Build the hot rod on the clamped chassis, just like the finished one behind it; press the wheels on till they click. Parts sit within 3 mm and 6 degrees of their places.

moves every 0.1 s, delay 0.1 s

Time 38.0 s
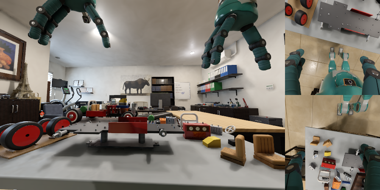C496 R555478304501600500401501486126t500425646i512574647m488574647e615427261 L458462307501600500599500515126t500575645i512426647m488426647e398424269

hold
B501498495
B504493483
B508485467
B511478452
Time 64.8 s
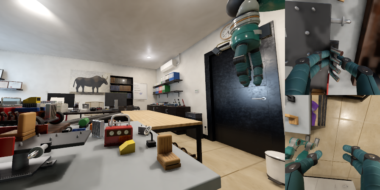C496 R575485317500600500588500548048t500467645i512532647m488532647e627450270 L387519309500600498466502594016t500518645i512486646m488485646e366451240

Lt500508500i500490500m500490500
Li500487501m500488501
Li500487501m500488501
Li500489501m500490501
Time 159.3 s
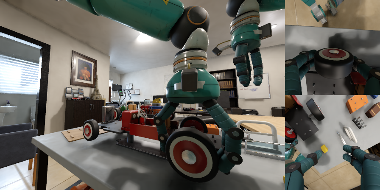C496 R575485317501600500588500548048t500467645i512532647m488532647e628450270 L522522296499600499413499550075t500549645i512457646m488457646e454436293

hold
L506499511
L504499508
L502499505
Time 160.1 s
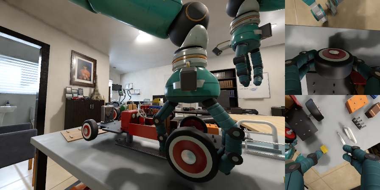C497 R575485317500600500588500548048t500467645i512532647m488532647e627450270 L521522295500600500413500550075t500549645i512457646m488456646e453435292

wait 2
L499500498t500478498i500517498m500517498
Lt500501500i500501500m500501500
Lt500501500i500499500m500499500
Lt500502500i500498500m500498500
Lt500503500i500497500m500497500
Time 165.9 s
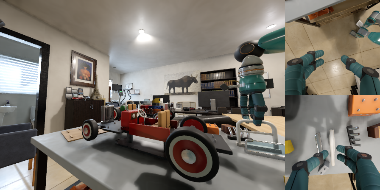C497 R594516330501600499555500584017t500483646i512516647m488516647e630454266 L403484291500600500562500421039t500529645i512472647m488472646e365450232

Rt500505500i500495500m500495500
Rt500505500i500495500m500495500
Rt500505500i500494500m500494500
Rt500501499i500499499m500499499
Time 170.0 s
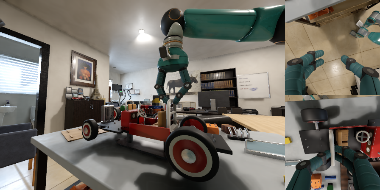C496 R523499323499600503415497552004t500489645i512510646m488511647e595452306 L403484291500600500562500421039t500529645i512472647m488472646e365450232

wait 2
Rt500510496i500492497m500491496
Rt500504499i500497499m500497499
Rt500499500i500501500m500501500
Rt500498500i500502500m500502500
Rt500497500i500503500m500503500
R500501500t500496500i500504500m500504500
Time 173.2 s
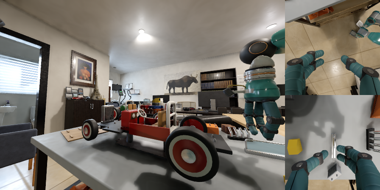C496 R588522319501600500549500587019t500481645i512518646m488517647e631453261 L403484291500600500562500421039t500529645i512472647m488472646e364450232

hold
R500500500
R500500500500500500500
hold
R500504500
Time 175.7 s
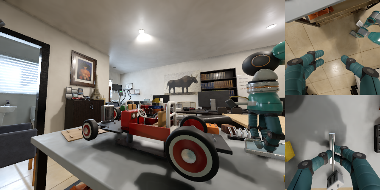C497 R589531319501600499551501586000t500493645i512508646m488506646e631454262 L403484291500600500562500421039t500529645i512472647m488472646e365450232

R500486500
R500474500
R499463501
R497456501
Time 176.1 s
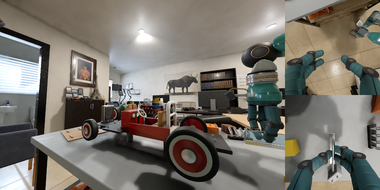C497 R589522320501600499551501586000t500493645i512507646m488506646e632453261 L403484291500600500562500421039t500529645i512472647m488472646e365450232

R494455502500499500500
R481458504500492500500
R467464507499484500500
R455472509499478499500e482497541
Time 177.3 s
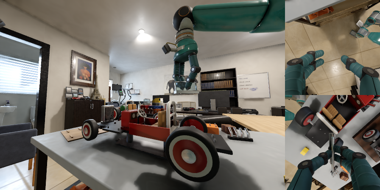C497 R535485332502600499467501594000t500493645i512507646m488506646e602448301 L403484291500600500562500421039t500529645i512472647m488472646e365450232

R445482511500474500500e449481516
R444481511501474500500e446479511
R445482511501474501500e445484508
R449487510500474501500e448487504
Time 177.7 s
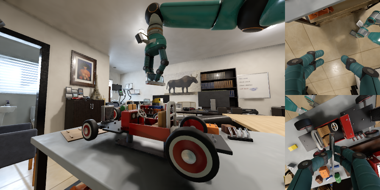C497 R510477337501600500433501574000t500493645i512507646m488506646e578441309 L403484291500600500562500421039t500529645i512472647m488472646e365450232

R456496509500477500500e455491501
R469507506501485501500e471499502
R483520504501493501500e488509505
R493528502e499512506
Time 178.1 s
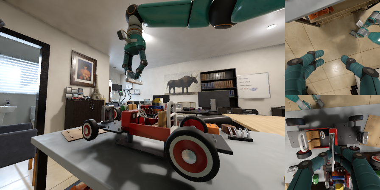C496 R493477341501600500415501552000t500493645i512507646m488506646e559437311 L403484291500600500562500421039t500529645i512472647m488472646e365450232

R498529501e505511505
R500530500
R500529500
R501523500
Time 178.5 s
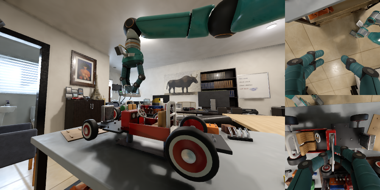C496 R492490341501600500414501551000t500493645i512507646m488506646e559442313 L403484291500600500562500421039t500529645i512472647m488472646e365450232

R501516500
R500508500
hold
R500500500
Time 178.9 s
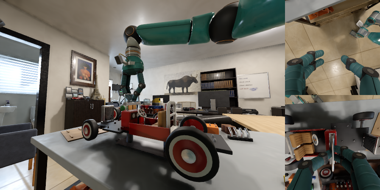C497 R492496341501600500414501551000t500493645i512507646m488506646e561446314 L403484291500600500562500421039t500529645i512472647m488472646e365450232

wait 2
R501501500501499502500
R501502500501497504500
R501505501501496505500
R501507501501497504500
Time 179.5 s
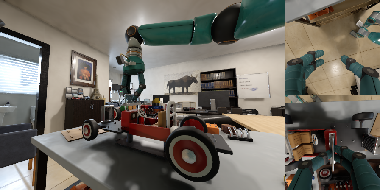C496 R492497341498600501413498550000t500493645i512507646m488506646e563447314 L403484291500600500562500421039t500529645i512472647m488472646e365450232

R501507500
R500506500
R500506500
R500506500
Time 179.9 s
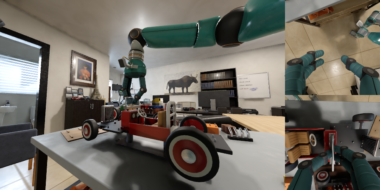C496 R492500341494600502412494547000t500493645i512507646m488506646e565449315 L403484291500600500562500421039t500529645i512472647m488472646e365450232

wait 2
R500501500t500507497i500493497m500494498
Rt500502499i500498499m500498499
Rt500499500i500501500m500501500
Rt500498500i500502500m500502500
Rt500497500i500503500m500503500
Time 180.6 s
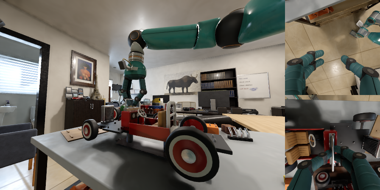C496 R492501341494600502412494547000t500491645i512508646m488507647e565449315 L403484291500600500562500421039t500529645i512472647m488472646e365450232

Rt500496500i500504500m500504500
Rt500493500i500506500m500507500
hold
hold
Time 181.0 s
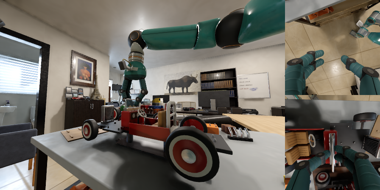C496 R493501341494600502412494547010t500486645i512513646m488513646e565450315 L403484291500600500562500421039t500529645i512472647m488472646e365450232

Ri500502500
R500499500m500501500
R500493500m500501500
R500485500
R502472501e498485495
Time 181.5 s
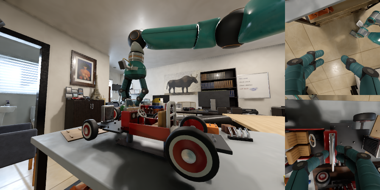C497 R492500341494600502412494547015t500483645i512516646m488515647e565449315 L403484291500600500562500421039t500529645i512472647m488472646e365450232

R507463502500501500500e502482493
R525473506500508500500e517487493
R544491511500516499500t500495500i500505500m500505500e533496493
R555506515500520499500t500487500i500513500m500513500e542503492
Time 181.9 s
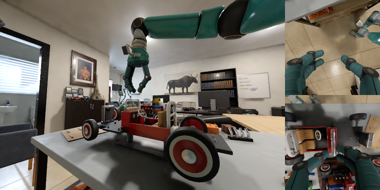C496 R498488343494600502415494552016t500483645i512516646m488516647e568443313 L403484291501600500562500421039t500529645i512472647m488472646e365450232

R558516516499520499500t500479500i500521500m500521500e544507490
R559520516499520499500t500478500i500523500m500523500
R558520515499520499500i500516500m500516500
R558519515499521499500t500492500
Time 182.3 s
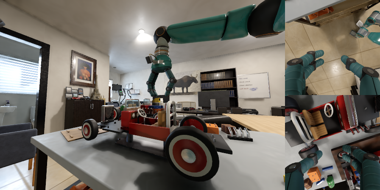C497 R523493349497600503434495575053t500464645i512534647m488534647e587446308 L403484291500600500562500421039t500529645i512472647m488472646e365450232

R558519515499520499500e533508484
R558520516500520499500e529506484
R558520516500520499500
R558519516499520499500
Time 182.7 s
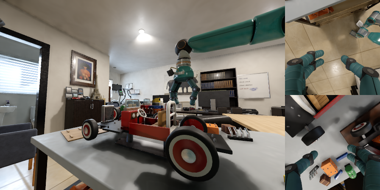C497 R549501355499600503461497592069t500456645i512542647m488542647e602450301 L403484291501600500562500421039t500529645i512472647m488472646e365450232

R558519515499520499500
R558519516499520499500
R558519516499520500500e512505490
R558520516499520500500
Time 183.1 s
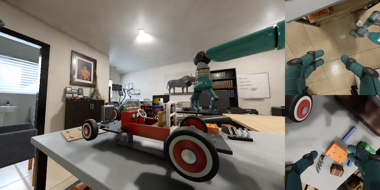C496 R575510361500600501490499600069t500456645i512543647m488543647e611455296 L403484291500600500562500421039t500529645i512472647m488472646e365450232

R557519515499520499500
R552518514500518499500
R543516512500515500500
R527514508500510500500
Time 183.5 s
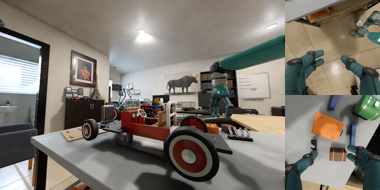C497 R600518367500600500520500598069t500456645i512543647m488543647e613458294 L403484291500600500562500421039t500529645i512472647m488472646e365450232

R512513504500504499500
R503508501500501499500
hold
hold
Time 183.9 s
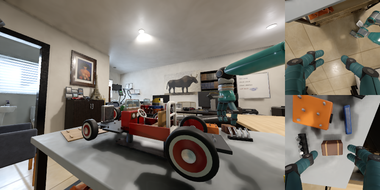C497 R608524369501600499529501596069t500456645i512543647m488543647e612461296 L403484291500600500562500421039t500529645i512472647m488472646e365450232

R500503500
R500507500
R500513499
R500516499
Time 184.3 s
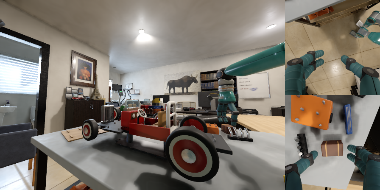C496 R608525369501600499529501596069t500456645i512543647m488543647e613461296 L403484291500600500562500421039t500529645i512472647m488472646e365450232

R501514500
R500509500
R500504500
Rt500504500i500496500m500496500
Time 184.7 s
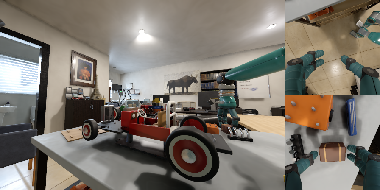C497 R608531369501600499529501596069t500456645i512543647m488543647e613464296 L403484291500600500562500421039t500529645i512472647m488472646e365450232

Rt500505500i500495500m500495500
Rt500505500i500495500
Rt500505500i500495500m500495500
Rt500505500i500495500m500495500
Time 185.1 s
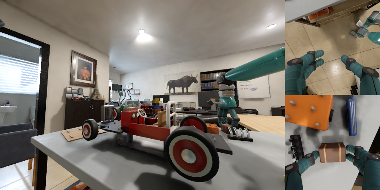C496 R608531369501600499529501596061t500460645i512539647m488539647e613464296 L403484291500600500562500421039t500529645i512472647m488472646e365450232

Rt500505500i500495500m500495500
Rt500501500i500499500m500499500
Rt500506499i500496499m500496499
Rt500512498i500491499m500491499
Rt500517497i500488498m500488498
R500499500
R500494500t500517496i500487497m500487497
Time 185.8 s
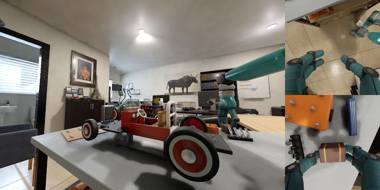C497 R608531369501600499529501596053t500465645i512535647m488535647e613464296 L403484291500600500562500421039t500529645i512472647m488472646e365450232

R499486500
R499474499i500487498e499487498
R496464497500501500500
R486463487500502500500
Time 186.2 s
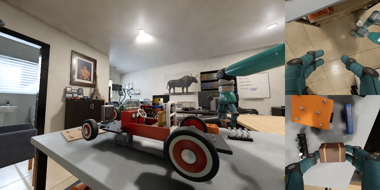C497 R608523369501600499530501596053t500465645i512535646m488535646e613461295 L403484291500600500562500421039t500529645i512472647m488472646e365450232

R474469476500503500500
R466478467500504500500
R460486461499504500500
R458490459499504500500
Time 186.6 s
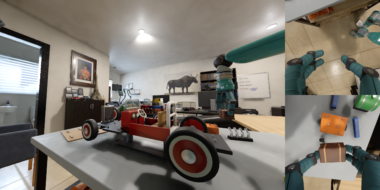C496 R595511358501600500534500594053t500465645i512535647m488535646e617455288 L403484291500600500562500421039t500529645i512472647m488472646e365450232

R457491459500505500500
R457491459500505501500
R457491458499505501500e502492493
R458491459499505500500
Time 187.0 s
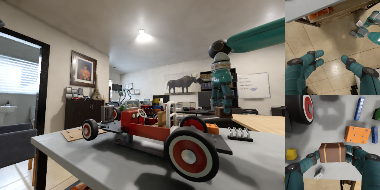C496 R576507340501600500541499591053t500465645i512535647m488535646e621453282 L403484291500600500562500421039t500529645i512472647m488472646e365450232

R457491459499505500500
R457491459499505501500
R457491460499505501500
R462495464499504500500
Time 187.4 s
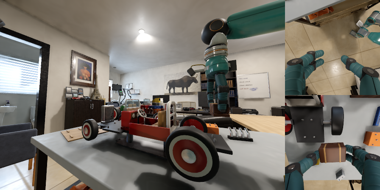C497 R557503322501600500548499588053t500465645i512535647m488535646e620449282 L403484291500600500562500421039t500529645i512472647m488472646e365450232

R468501470499504500500
R479512480e491496509
R489521489
R496521496500500501500
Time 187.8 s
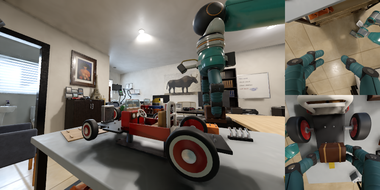C497 R545506311502600500551499586053t500465645i512535647m488535646e615447288 L403484291500600500562500421039t500529645i512472647m488472646e365450232

R499516499
R500508500
hold
hold
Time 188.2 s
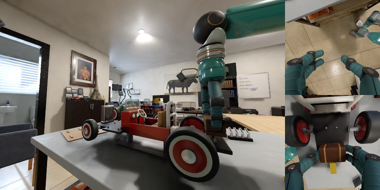C497 R544512310501600500551500586053t500465645i512535647m488535646e615449289 L403484291500600500562500421039t500529645i512472647m488472646e365450232

R500503500500500501500
R500507500500500502500
R500508500
R500507500
R499506500
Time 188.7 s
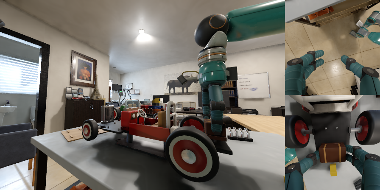C497 R544514310499600500552501586053t500465645i512535647m488535646e615450288 L403484291500600500562500421039t500529645i512472647m488472646e364450232

R499506500
hold
hold
Rt500512498i500490499m500490499
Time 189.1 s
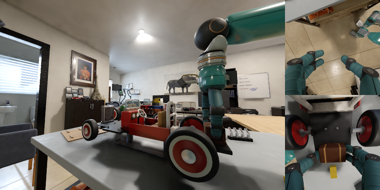C496 R544516310499600500551500586054t500465646i512536647m488536647e615450289 L403484291500600500562500421039t500529645i512472647m488472646e365450232

Rt500504500i500497500m500497500
Rt500499500i500501500m500501500
Rt500498500i500502500m500502500
Rt500497500i500503500m500503500
Rt500496500i500504500m500504500
Rt500496500
Rm500502500
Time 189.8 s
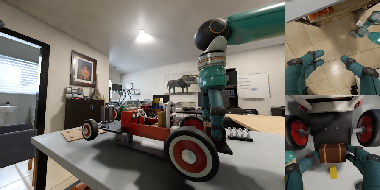C497 R544516310499600500551500586061t500461646i512539647m488539647e615450289 L403484291500600500562500421039t500529645i512472647m488472646e365450232

R500499500
R500493500
R501485500
R503473502
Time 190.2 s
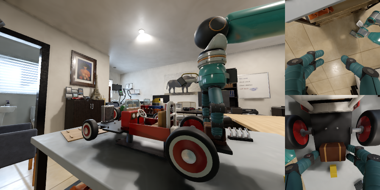C497 R544514310499600500551501586064t500459646i512540647m488540647e615450289 L403484291500600500562500421039t500529645i512472647m488472646e365450232

R507465505t500504500i500496500m500496500
R521475516500498500500t500512500i500488500m500488500
R537493527500495500500t500512500i500488500m500488500
R546509533500495500500t500502500i500498500m500498500
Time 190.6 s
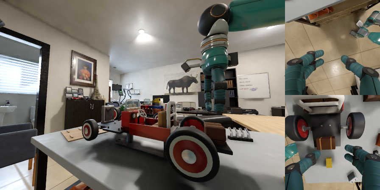C496 R551503315499600500550501587051t500466646i512534647m488534647e618448285 L403484291501600500562500421039t500529645i512472647m488472646e365450232

R549517535500495499500t500507498i500494499m500494499
R549520535500494499500t500502500i500498500m500498500
R548520535500494499500t500508499i500493499m500494499
R548520535501495499500t500500501i500498500m500498500e504504495
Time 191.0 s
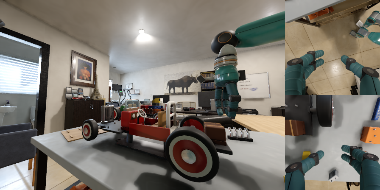C496 R573510330499600499542501591040t500472645i512528646m488528646e624452277 L403484291500600500562500421039t500529645i512472647m488472646e365450232

R548520535501495499500t500505499i500496499m500496499e501502499
R544518531501495499500t500498501i500501501m500501501
R536516526501495499500m500501501
R526512519
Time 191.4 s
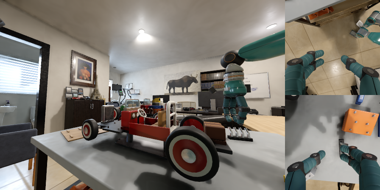C497 R593518344500600499535501593035t500474645i512526646m488526646e625454277 L403484291500600500562500421039t500529645i512472647m488472646e365450232

R515507512500498500500t500499500
R506502505
R501501501
R500500500
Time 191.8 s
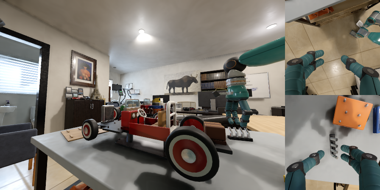C497 R599521348500600499533501594038t500472646i512527647m488527647e624455279 L403484291500600500562500421039t500529645i512472647m488472646e365450232

hold
R500500500
R500503500
R500508500
R500515500
R500520500
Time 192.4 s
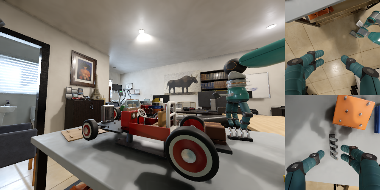C496 R599524348501600499533501594038t500472646i512527647m488527647e624456279 L403484291500600500562500421039t500529645i512472647m488472646e365450232

R500522500
R500522500
R500517500
R500510500
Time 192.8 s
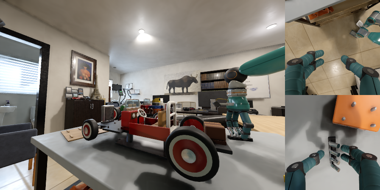C497 R599533348501600499533501594038t500472646i512527647m488527647e624458280 L403484291500600500562500421039t500529645i512472647m488472646e365450232

R500504500
Rt500504500i500495500m500495500
Rt500505500i500494500m500494500
Rt500505500
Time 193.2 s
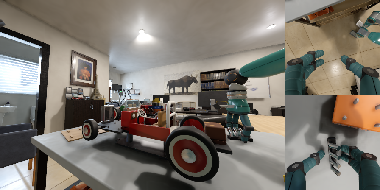C496 R599534348501600499533500594034t500474646i512526647m488525647e624458281 L403484291500600500562500421039t500529645i512472647m488472646e365450232

Rt500505500i500494500m500494500
Rt500505500i500494500m500494500
Rt500505500i500494500m500494500
Rt500505500i500494500m500494500
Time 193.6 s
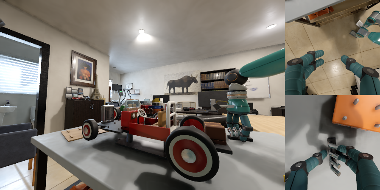C496 R599534348501600499533500594022t500480646i512520647m488518647e624458281 L403484291500600500562500421039t500529645i512472647m488472646e365450232

Rt500505500i500494500m500494500
Rt500505500i500494500m500494500
Rt500503499i500497499m500497499
Rt500509496i500494497m500493497
Rt500514493i500490495m500489495
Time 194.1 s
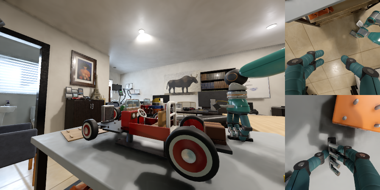C496 R599534348501600499533500594015t500483646i512515648m488515648e624458281 L403484291500600500562500421039t500529645i512472647m488472646e365450232

R500500500t500516493i500488495m500488495
R500494500m500487495
R500486500
R500472501
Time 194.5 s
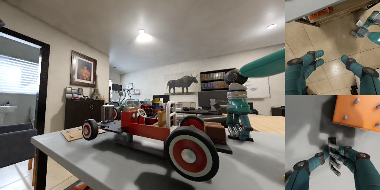C497 R599534348501600499533501594013t500485645i512515646m488514647e624458280 L403484291500600500562500421039t500529645i512472647m488472646e365450232

R499460501
R497454500
R492454498500498500500
R478460496500486500500e494488504
